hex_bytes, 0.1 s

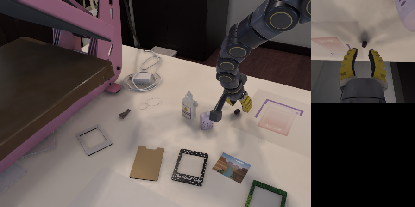R 203 496 591, 35 88 33, -70 1 72, 30. Camera 536, -4 63 78, 100 7 0

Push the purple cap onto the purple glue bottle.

81780881E80B80481CAEB
